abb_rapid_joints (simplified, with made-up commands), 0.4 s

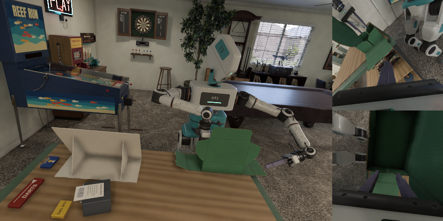R joints 100 33 -100 103 -83 84 -19, 441 -120 910, 0 0 -100, 100 -3 0, 63. L joints 62 68 -87 65 -29 81 -149, 432 329 829, -3 -87 -50, -81 31 -49, 0. Torso joints 327. Base. Camera 1368 -394 1548, -92 4 -38, 1 100 9
T_ROB_R: MoveAbsJ [100.4,32.9,-99.8,103.5,-82.6,83.7,-19.0], v10, fine, tool0;
T_ROB_R: g_MoveTo 63.2;
T_ROB_L: MoveAbsJ [61.6,67.7,-87.2,65.2,-28.7,81.1,-149.3], v10, fine, tool0;
T_ROB_L: g_MoveTo 0.0;
Set_torso [326.6];
Set_base [0.0,0.0,0.0];

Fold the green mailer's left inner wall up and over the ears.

T_ROB_R: MoveAbsJ [99.8,32.7,-100.2,102.8,-82.8,83.5,-19.4], v10, fine, tool0;
T_ROB_R: g_MoveTo 63.7;
T_ROB_L: MoveAbsJ [58.6,65.2,-86.7,65.5,-27.2,78.1,-150.9], v80, fine, tool0;
Set_base [0.1,-0.1,0.0];
